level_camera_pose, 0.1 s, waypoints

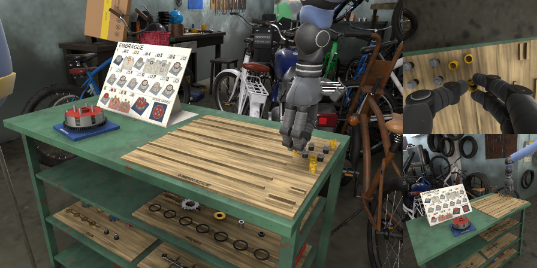R 253 326 748, 0 100 0, -70 0 -71, 4, tips 0 -14 176, 15 14 178, -15 13 178. Base. Camera 403, 0 37 93, 100 0 0
R563581437500600500430500429004t500500500i500500500m500500500 B500500500

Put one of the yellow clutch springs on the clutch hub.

R553575442500600500429501429000t500506497i500496498m500495498
